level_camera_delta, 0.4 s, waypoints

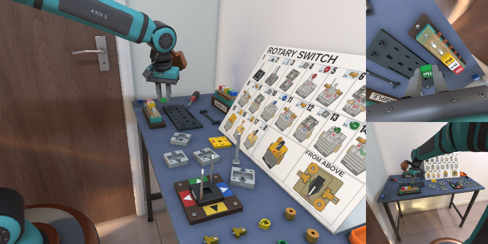R -72 247 786, 0 97 25, -97 -6 24, 23. Camera 1119, 0 40 91, 100 0 0

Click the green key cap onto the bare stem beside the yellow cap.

R458504492501452497489
